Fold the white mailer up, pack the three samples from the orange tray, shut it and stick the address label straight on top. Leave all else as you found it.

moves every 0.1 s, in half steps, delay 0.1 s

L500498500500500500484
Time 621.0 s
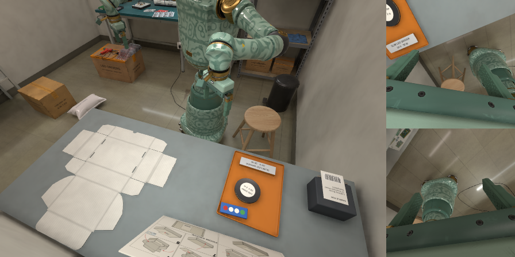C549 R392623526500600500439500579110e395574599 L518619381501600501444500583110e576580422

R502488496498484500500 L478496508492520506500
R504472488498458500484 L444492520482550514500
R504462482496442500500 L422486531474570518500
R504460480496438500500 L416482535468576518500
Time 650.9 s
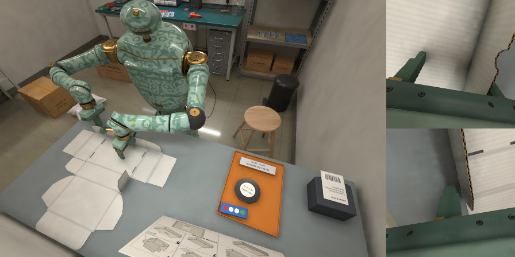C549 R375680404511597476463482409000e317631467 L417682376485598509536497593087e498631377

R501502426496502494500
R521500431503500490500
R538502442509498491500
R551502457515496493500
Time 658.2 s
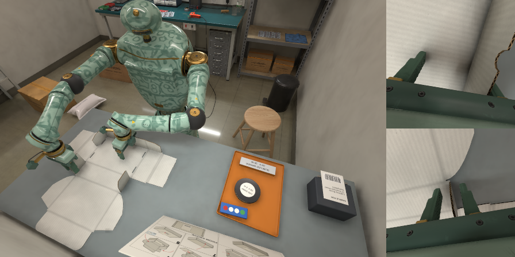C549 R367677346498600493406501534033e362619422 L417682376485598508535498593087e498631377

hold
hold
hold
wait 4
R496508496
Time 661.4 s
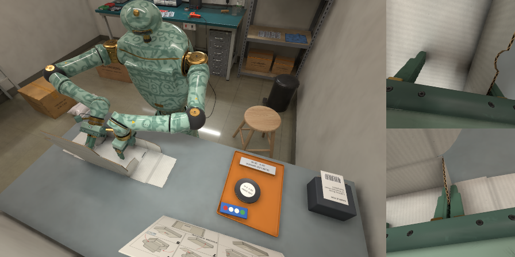C549 R375675368473561425406501534003e329621445 L417682376485598509536497593086e498632377

hold
R496520496500502500490 L502506504
L503480508
L509434519
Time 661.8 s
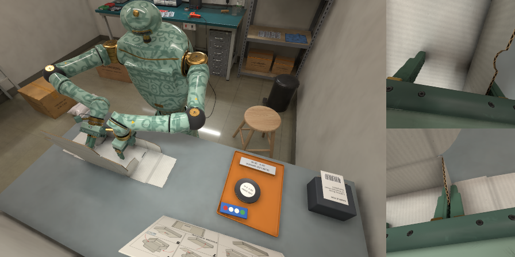C549 R375675368474562426406501534003e329621445 L417681377486598510536495593088e498630376

L516396529504502500478
L544406529498500500500
L574436525494498502500
L603466521492498503500e608484509
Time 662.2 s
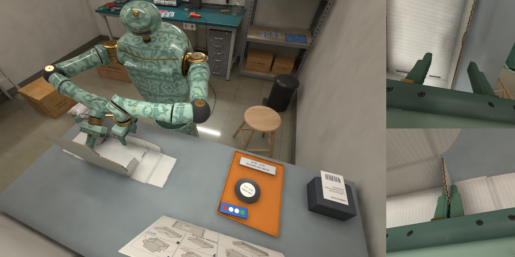C549 R375675368474562426406501534002e329621445 L424664382485598509536497593066e502620375

L617492514490498503460
L608530503488498503460
L589562492488498503464
R496520496500500502500 L564586476486498503500
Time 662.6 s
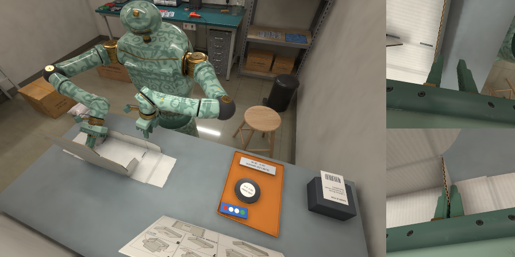C549 R375675368473562426406501534002e329621445 L446665384481598500534507594021e526620379

L541592463484496505500
L510564447485496507500
L484526435487498509500
L464504437493500510500
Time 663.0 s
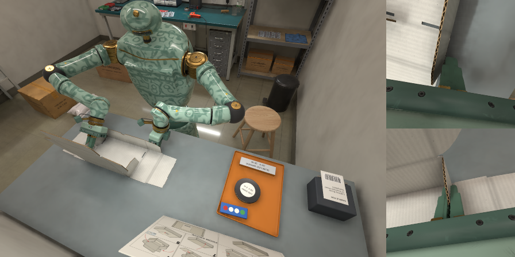C549 R375675368473562426406500534002e329620445 L451681373476596489531519593000e537632385

L451500447499500508500
L438500464508500505500
L433500481512502501500
L434500502514504495500
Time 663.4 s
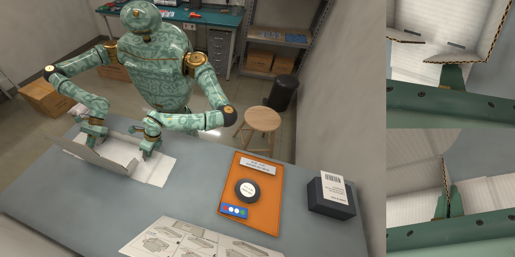C549 R375675368473562426406500534002e329620445 L441681366473596492531517594000e530634382

L439500518517504491500
L450500531517504487500
L461500537513504483500
L473502536507502488500
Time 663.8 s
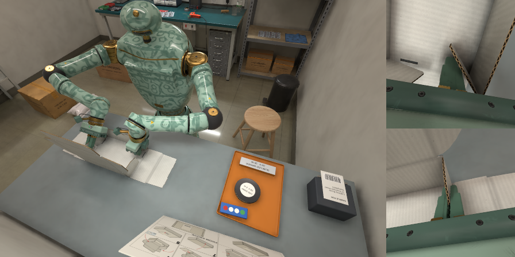C549 R375675368473562426406500534002e329620444 L429681371482598505535502594000e512631377

L484502533
L493502520
L498496504
L508470476496500500500
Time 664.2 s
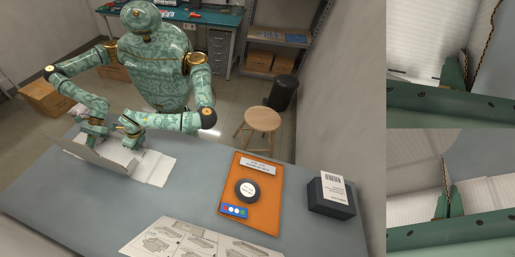C549 R375675368473562426406500534002e329621445 L427681376484598506535501594000e509631377

L515438455490498499500
L519416461490498501500
L516412477490498503500
L509442489
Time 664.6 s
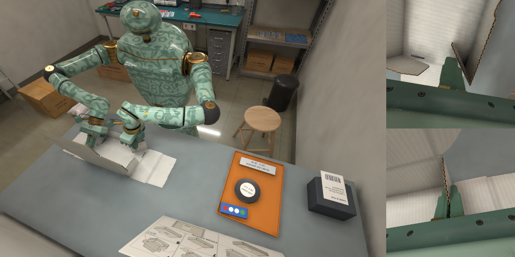C549 R375675368473562426406500534002e329621445 L430667369483598499534507594000e512623376

hold
hold
hold
hold
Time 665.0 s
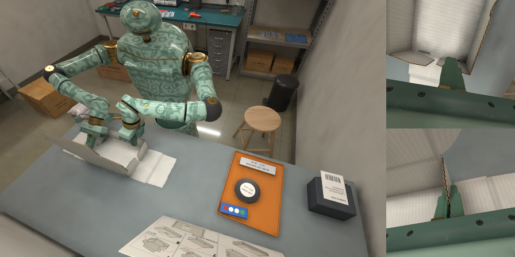C549 R375675368473562426406500534002e329621445 L431662368482598497534509594000e513619376

hold
hold
hold
L517494487508474505500
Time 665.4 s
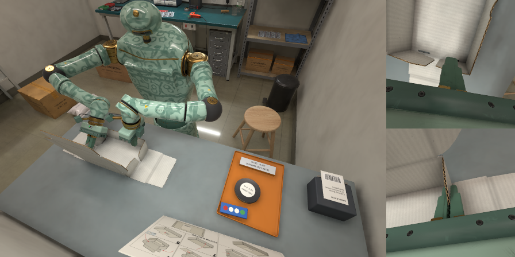C549 R375675368473562426406500534002e329621445 L431662368482598497534509594000e513619376

L536486476513450509500
L544484473517440511500
L544484475519438511500
L544484473519438511500
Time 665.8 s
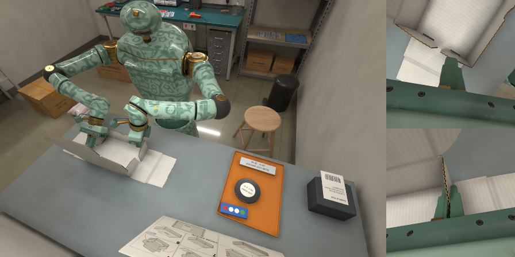C549 R375675368473562426406500534002e329621445 L438659364476597500499500600000e521617378

L544484473517438511500
L542486473517440511500
L544486471519440511500
L554492466527444512500
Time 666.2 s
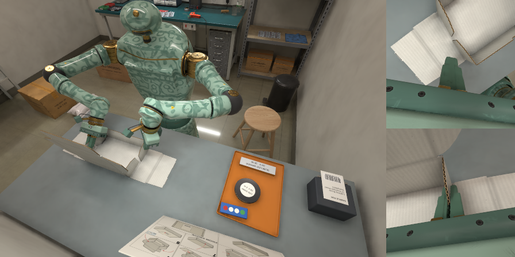C549 R375675368474561426406500534002e329621445 L448655359468595499456486589000e532615381

R496520496500502500500 L565498460533448512500
R494520496497502492500 L573504455539454513500
R492520497493502482500 L577510453543458513500
R490520497490502477500 L569522457543462515500
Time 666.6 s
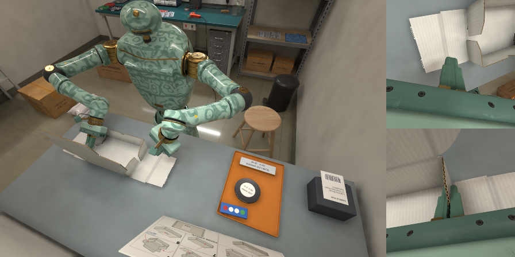C549 R375675368476561425406505534002e328621445 L462655350458590509430461560000e543616387

R490520497490502475500 L554534466537466513500
R490520497491502477500 L532552478526474508500
R490520497491502477500e484516527 L509564491516482505500
L484558503508492505500
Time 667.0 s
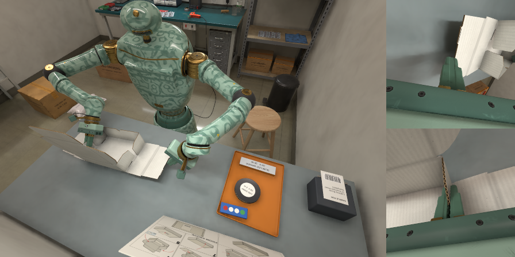C549 R373675369488559421409525533002e323624454 L472665345447583520423444530000e547622390

L465544510
L455536513500500500500
L457532513
R500520494501500508500 L471514510
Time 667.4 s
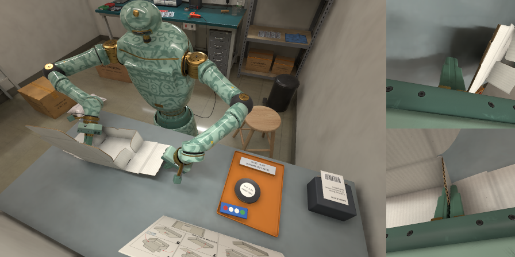C549 R373675369488559420409527533002e322623454 L464674348446582521423442529000e545626388

R503520492507500519500 L486496503
R503520492508500523500 L488486503
R503520492508500523500 L480484507
R503520492508500523500 L463484510498498500500
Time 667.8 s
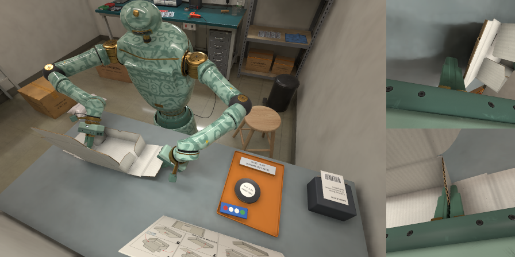C549 R374675369480561424407512534002e326622449 L461672349446582520423442529000e544625388

R503520492508502523500 L451482513492494501500
R500520494505500516500 L441468512482488503500
R498520494 L435454512474482502500
L429456511466480500500
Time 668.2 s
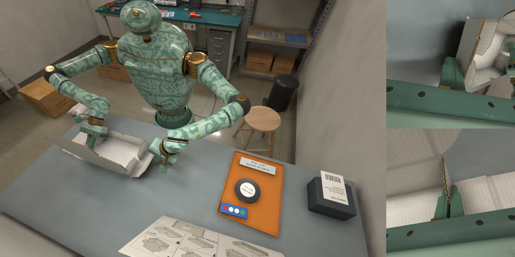C549 R375675368473562426406501535002e329621445 L451666351444583509422444529000e542624387

L425464511462478499500
L421470513464480498500
L423476515468484496540
L445488508475490490500
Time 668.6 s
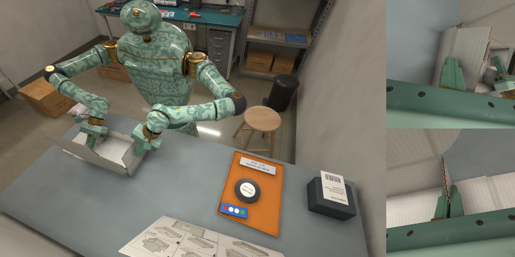C549 R375675368474562426406501534002e329621445 L435659354446582479417454531000e537619384

L474504502483494487540
L494520498489498485540
L504534494493500487535
L500540494493500489500
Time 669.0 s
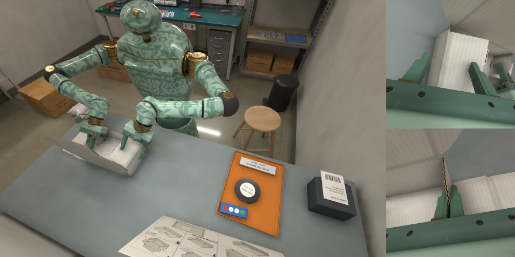C549 R375675368473562426406501534002e329621445 L431660355455582466412465533076e529616380

L494546496491498489488
L490552497489498481500
L490560499490500471481
L494560500490500467500
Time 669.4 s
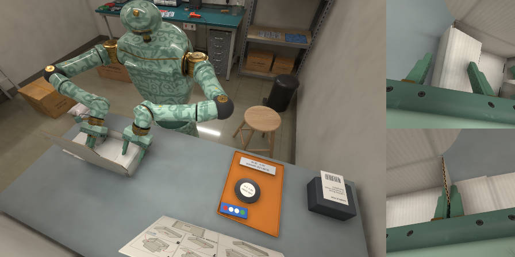C549 R375675368473562426406500534002e329621445 L429668355463584460409476534052e524619379

L502558496490500467485e443496488
Re502504496 L508556495494500470500
L513558493498498474490
L515554493501498482490
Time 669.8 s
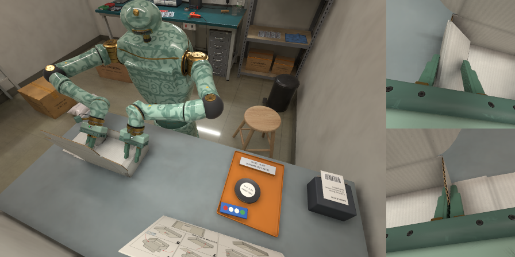C549 R375675368474562426406501534002e329621444 L428671355476584452407494536040e514616376

R498506494502500500500 L498506494502500500490
L498504494502500500490
hold
hold
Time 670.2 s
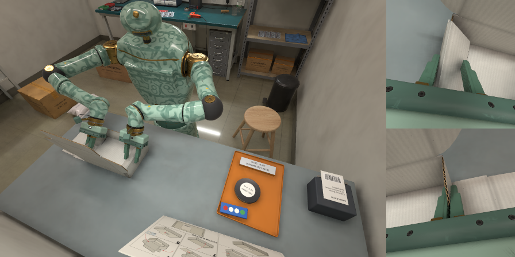C549 R375675368474563427406500534002e329620444 L428671355476584452407494535040e513616376

hold
R500504496498500500505 L498506500500500496510
L494506500
hold
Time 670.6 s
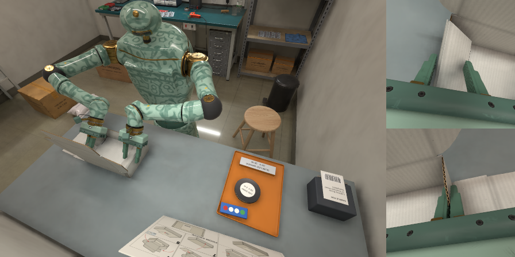C549 R375675368474563427406501534003e329620444 L427672355477584452407495535050e512616376

hold
R500508500502500500500 L502504500500500498497
R502512502508500497500
R502516506512500495500
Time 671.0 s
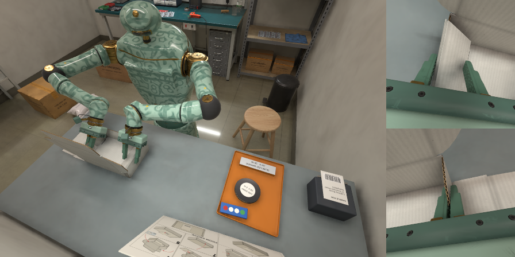C549 R375675368474564427406501534003e329620444 L427672355478585451407496535048e512616376

R503518508514498495500
R505522510514498495500
R505522512515500493500
R505520510
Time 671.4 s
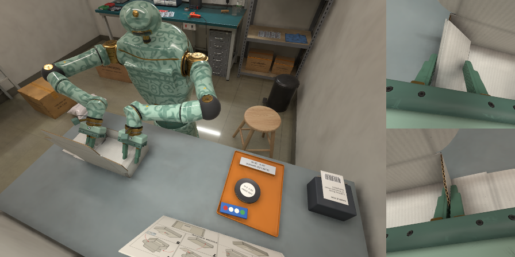C549 R375676369476570432406501534003e329619444 L427672355478585451407496535048e512616376

R504518506506500496500
hold
hold
hold
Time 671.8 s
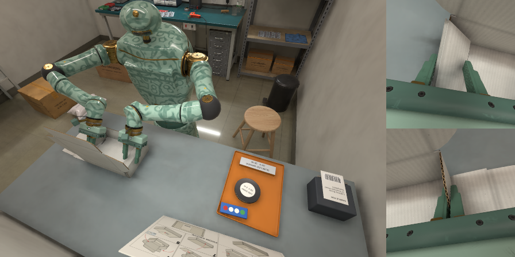C549 R375677369477572435406501534003e329618444 L427672355478585452407496535047e512616376

hold
R504516506502500498500
R503520508504500498500
R505522510506500498500
R505524510506500498500
hold
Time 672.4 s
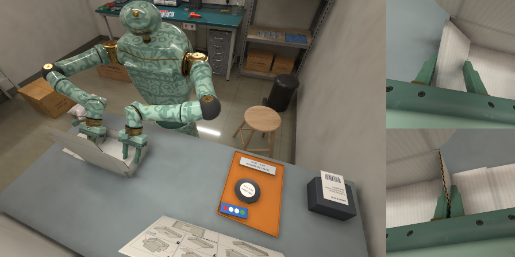C549 R376678370478575437406501534003e329618444 L427672355478585452407496535047e512616376

hold
hold
R504520506498500500490 L504510502504500498497
L506522502508500497490
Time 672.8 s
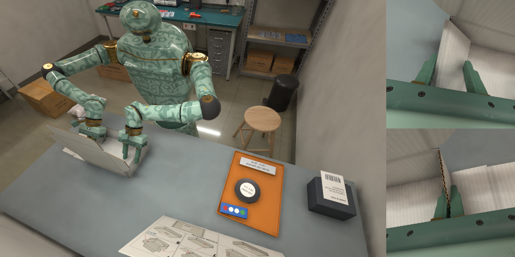C549 R376678370478576438406501534003e329618444 L427672355478585452407496535047e512616376

L508528501506500494495
L506528500500500494492
L506524498498500494490
L506516498498500494494
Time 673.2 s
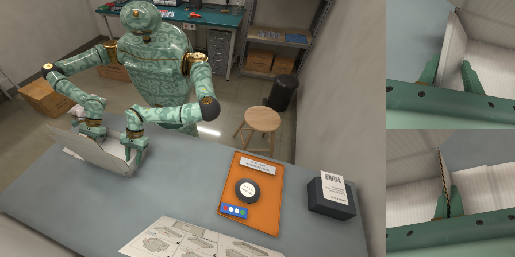C549 R376678370478576438406501534003e329618444 L429677355481587454406499535033e511618376

L506506496
L506494496498500498490
L506490494500500500490
L504490494500500500496
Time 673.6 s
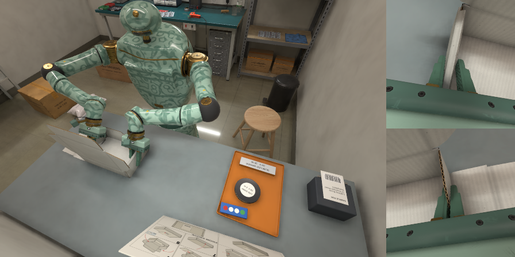C549 R376678370479576438406501534003e329618445 L430678354484587453407502535018e512618376

L504492494
hold
hold
L502498500500500500493
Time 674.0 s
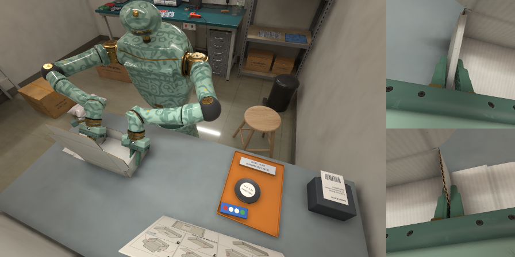C549 R376678370479576438406501534003e329618444 L431677353483587453407501536016e512618376

hold
L500498500500500498496
hold
L500502500
